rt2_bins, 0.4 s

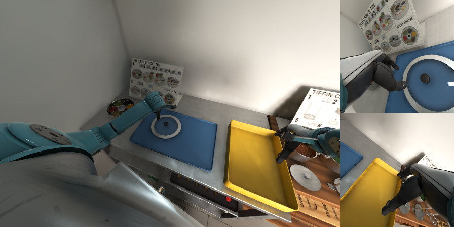R 488 -179 224, 0 0 -100, 100 0 0, 96, tips 15 -12 123, 21 106 124, 4 106 125. L 456 363 99, 0 0 -100, -65 -76 0, 26, tips 15 -19 124, 15 -75 126, 6 -43 74. Base. Head 33 46. Camera 109 44 601, 58 38 -72, 54 -84 0

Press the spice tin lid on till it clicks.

0 128 128 128 128 128 128 0 128 128 128 128 128 128 128 128 128 142 93 113 129 128 94 186 128 128 128 128 128 128 128 128 128 128 128 128 128 128
